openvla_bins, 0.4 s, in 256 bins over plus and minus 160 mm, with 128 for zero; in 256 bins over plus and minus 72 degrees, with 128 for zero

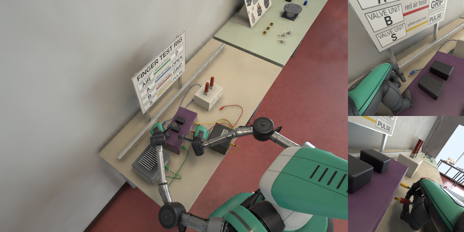R 135 104 1285, -7 21 98, 41 -89 22, 2, tips 16 35 106, 18 57 108, 6 46 63, -10 43 56, -22 42 51. L -48 87 1226, 38 27 88, 56 70 -45, 12, tips 17 -28 106, 17 -66 108, 7 -44 74, -10 -40 66, -21 -39 60. Base. Camera 1185, -5 -53 -85

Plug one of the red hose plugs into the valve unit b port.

128 128 128 128 128 128 0 127 123 131 126 133 131 128 128 127 128 128 128 128 128 128 128 128 128 128 128 128 30 128 128 128 128 128 128 128 128 128 128 128 128 128 128 128 128 128 128
